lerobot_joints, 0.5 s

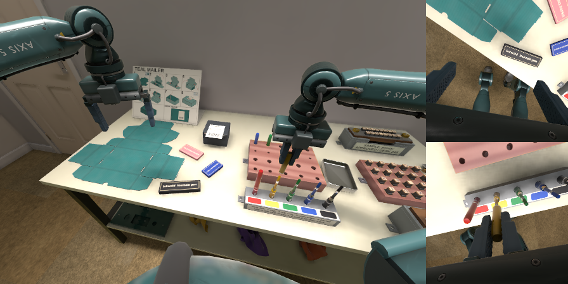R joints 119 65 -111 123 -77 88 -101, 371 -269 202, 0 0 -100, -41 -91 0, 13. L joints 108 30 -92 82 -75 99 -126, 506 139 281, 0 0 -100, 0 -100 0, 110. Torso joints 334. Base. Camera 113 -16 513, 76 -14 -64, -19 -98 0
{"right_j1.pos": 119.1, "right_j2.pos": 65.4, "right_j3.pos": -111.4, "right_j4.pos": 122.6, "right_j5.pos": -77.5, "right_j6.pos": 88.2, "right_j7.pos": -100.9, "right_grip.pos": 12, "left_j1.pos": 108.1, "left_j2.pos": 29.8, "left_j3.pos": -91.6, "left_j4.pos": 82.5, "left_j5.pos": -75.3, "left_j6.pos": 99.3, "left_j7.pos": -126.3, "left_grip.pos": 100, "t1.pos": 334.4, "forward.pos": 0.0, "left.pos": 0.0, "turn_left.pos": 0.0}

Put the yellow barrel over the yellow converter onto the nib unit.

{"right_j1.pos": 118.4, "right_j2.pos": 65.2, "right_j3.pos": -111.4, "right_j4.pos": 124.1, "right_j5.pos": -77.9, "right_j6.pos": 87.6, "right_j7.pos": -100.7, "right_grip.pos": 0, "left_j1.pos": 108.1, "left_j2.pos": 29.8, "left_j3.pos": -91.6, "left_j4.pos": 82.5, "left_j5.pos": -75.3, "left_j6.pos": 99.3, "left_j7.pos": -126.3, "left_grip.pos": 100, "t1.pos": 334.4, "forward.pos": -0.1, "left.pos": -0.1, "turn_left.pos": 0.0}
